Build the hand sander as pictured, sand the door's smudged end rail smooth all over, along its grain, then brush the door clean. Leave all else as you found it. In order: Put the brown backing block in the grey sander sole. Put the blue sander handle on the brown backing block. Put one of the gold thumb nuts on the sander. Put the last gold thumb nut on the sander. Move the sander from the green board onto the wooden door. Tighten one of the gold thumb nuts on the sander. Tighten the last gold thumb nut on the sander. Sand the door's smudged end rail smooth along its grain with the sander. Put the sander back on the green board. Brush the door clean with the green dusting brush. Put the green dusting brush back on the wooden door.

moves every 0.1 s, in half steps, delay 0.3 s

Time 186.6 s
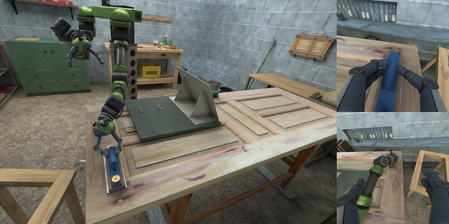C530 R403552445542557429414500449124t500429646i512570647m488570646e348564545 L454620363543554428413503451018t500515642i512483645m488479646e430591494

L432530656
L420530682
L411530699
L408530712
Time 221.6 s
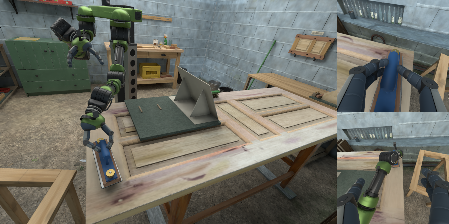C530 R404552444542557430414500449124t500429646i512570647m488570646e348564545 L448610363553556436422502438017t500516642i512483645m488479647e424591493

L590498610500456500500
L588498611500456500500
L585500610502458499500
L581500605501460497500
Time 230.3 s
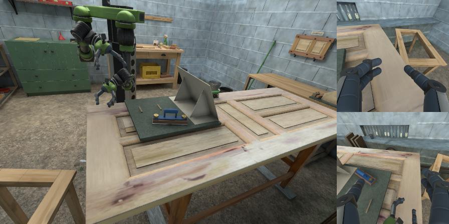C530 R436553452555558439426500433124t500429646i512570647m488570646e359565542 L420611451498551414400500502048t500533645i512468646m488468647e423626571

B495495563
B496496554
B498497542
B499498528
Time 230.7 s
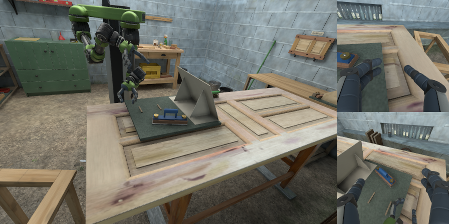C530 R467552471566557452441500419124t500429646i512570647m488570646e373566541 L451610466516550415402500481048t500533645i512468646m488468647e430626584

B499499513
hold
hold
hold
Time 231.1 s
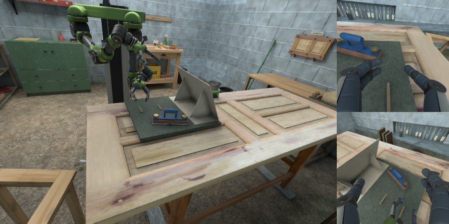C530 R482553482571557460451500413124t500429646i512570647m488570646e382566543 L467610476525550417404500470048t500533645i512468646m488468647e433626592

hold
L508492512
L520486524497500499500
L534474535495498498500
L546464540495496498500
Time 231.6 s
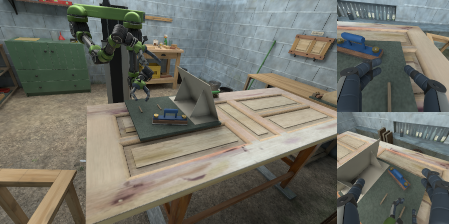C530 R482553482571557460451500413124t500429646i512570647m488570646e383566543 L467610476525550417404500470048t500533645i512468646m488468647e433626592

L558450543492494497500
L570436544489494496500
L579420545486492493500
L588406545485488492500
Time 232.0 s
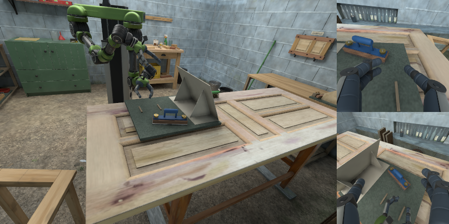C530 R482553482571557460451500413124t500429646i512570647m488570646e383566543 L473606482527548417405500469048t500533645i512468646m488468647e433626593

L592398545484486490500
L595394546484484490500
L597394549484482490500
L596394552486478489500
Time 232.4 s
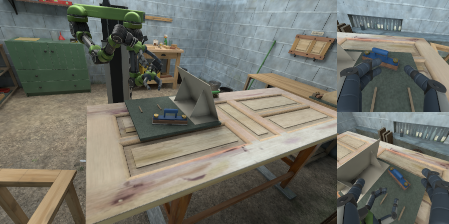C530 R482553482571557460451500413124t500429646i512570647m488570646e383566543 L488592489533540415407500464048t500533645i512468646m488468647e437625589

L598398557489474490500
L599404564492472493500
L605418572495466498500
L608434577496462502500
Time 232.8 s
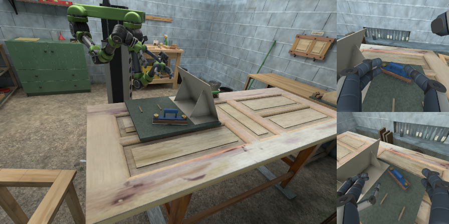C530 R482553482571557460451500413124t500429646i512570647m488570646e382566543 L505573497544530416411502454048t500533645i512468646m488468647e449623583

L613454584499456507500
L616476586502452513500
L617500588503448521500
L615520589505446524500
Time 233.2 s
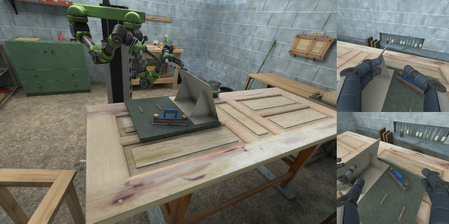C530 R482553482571557460451500413124t500429646i512570647m488570646e382566543 L524560510561528425422502437048t500533645i512468646m488468647e463619580

L611536589505446529500
L608552588506448531500
L603564586505448533500
L598574584505448533500
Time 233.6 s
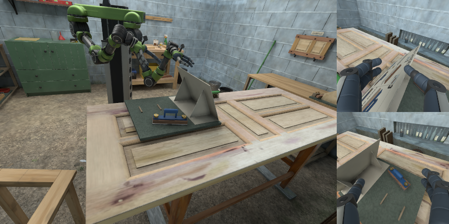C530 R482553482571557460451500413124t500429646i512570647m488570646e382566543 L545561526576538447445495417048t500533645i512468646m488468647e472616582

L595580583504448531500
L591586581504450531500
L586588579503452530500
L581586577501454526500
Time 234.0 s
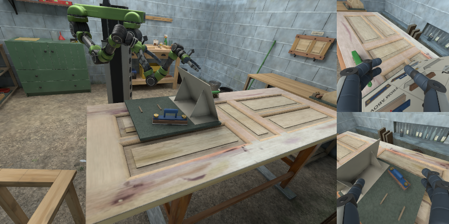C530 R482553482571557460451500413124t500429646i512570647m488570646e382566543 L564572541579554472474489404048t500533645i512468646m488468647e475614584

L574582571501458521500
L569576567500462520500
L563568559501466517500
L559560554500470513500
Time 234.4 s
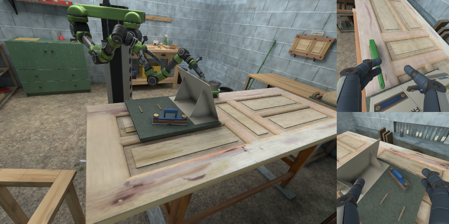C530 R482553482571557460451500413124t500429646i512570647m488570646e382566543 L579588555573568495504488401048t500533645i512468646m488468647e477613586

L552552548500474509500
L546544545499476507500
L540534538497480504500
L536526534499484503500
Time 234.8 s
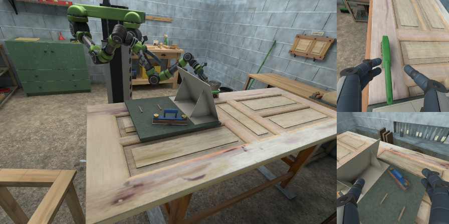C530 R482553482571557460451500413124t500429646i512570647m488570646e382566543 L590600566565575509525490404048t500533645i512468646m488468647e480612587

L529520528498488501500
L522514523498492501500
L511508515
L503502507500498500500
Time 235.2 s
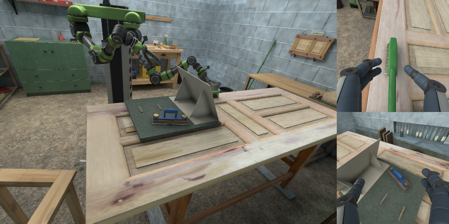C530 R482553482571557460451500413124t500429646i512570647m488570646e382566543 L597606572562577516537490407048t500533645i512468646m488468647e483610588

hold
hold
hold
hold
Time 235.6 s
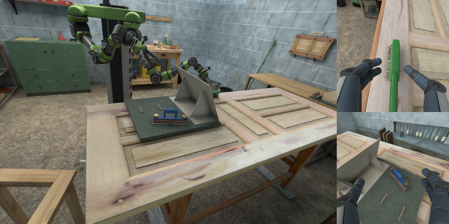C530 R482553482571557460451500413124t500429646i512570647m488570646e382566543 L600608574561577517539490409048t500533645i512468646m488468647e484610589

hold
L497494504
L495492504
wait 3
L491508495
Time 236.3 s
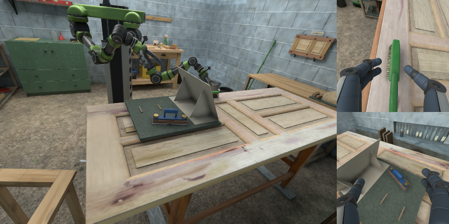C530 R482553482571557460451500413124t500429646i512570647m488570646e382566543 L599607575561577518539490409048t500533645i512468646m488468647e484610589

L487518486
L481530478
L476536474499498498500
L476540474
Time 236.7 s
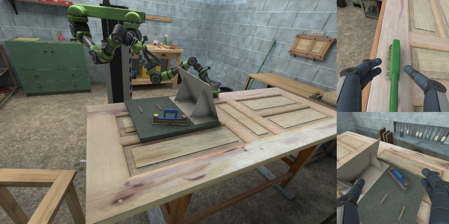C530 R482553482571557460451500413124t500429646i512570647m488570646e382566543 L599608574561577517539490409048t500533645i512468646m488468647e484610589

L475540476
L477536480
L478534486
L481530489
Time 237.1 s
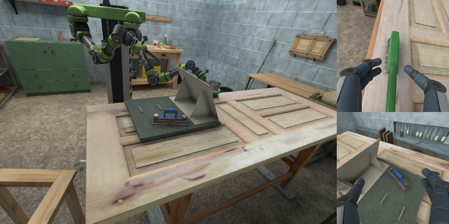C530 R482553482571557460451500413124t500429646i512570647m488570646e382566543 L595615569561577518540489409048t500533645i512468646m488468647e479613587

L483528493
L485524496
L486520498t500496500i500504500m500505500
L488516499t500495500i500505500m500506500
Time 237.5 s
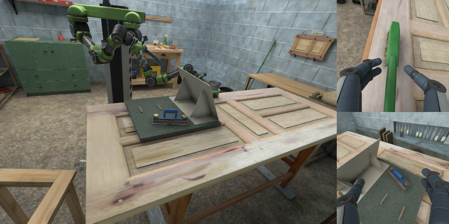C530 R482553482571557460451500413124t500429646i512570647m488570646e382566543 L592621566561577518540489409048t500533645i512468646m488468647e474616587

L491512500
Li500502500
Lt500491498i500507499m500507498
Lt500497499i500502499m500503499
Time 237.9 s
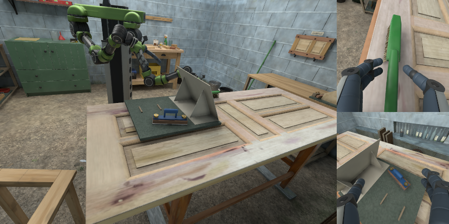C530 R482553482571557460451500413124t500429646i512570647m488570646e382566543 L590625566561577518540489409041t500530645i512471646m488472647e470617587

Lt500490498i500508499m500508498
L498498501t500496501i500505501m500505501
Lt500491501i500510501m500510501
Lt500491502i500510501m500510501
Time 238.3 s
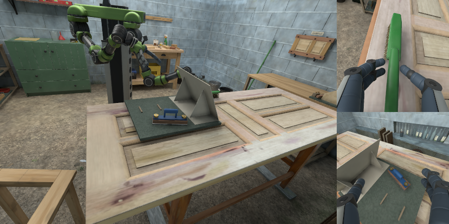C530 R482553482571557460451500413124t500429646i512570647m488570646e382566543 L589625566561577518540489409030t500524644i512475646m488477646e470617587

Lt500497499i500503499m500503499
Lt500486493i500510495m500511495
L499500503t500476486i500518491m500519490
Lt500475485i500518491m500521489
